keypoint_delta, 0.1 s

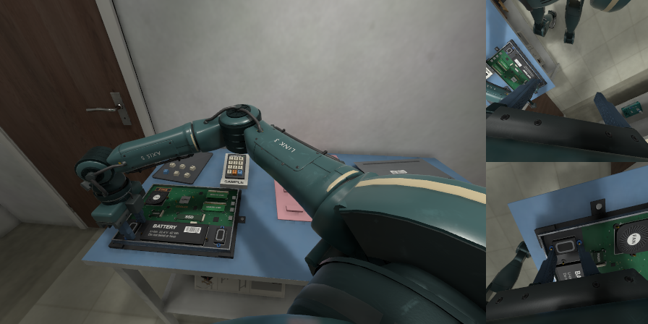R -294 419 282, 0 100 -1, 8 1 100, 41. L -305 50 31, 0 100 0, -77 0 -64, 110. Base. Head -40 36. Camera 449, 0 58 81, 100 0 0

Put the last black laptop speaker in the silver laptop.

R500500500499500485501500515 L500500500 B500500500
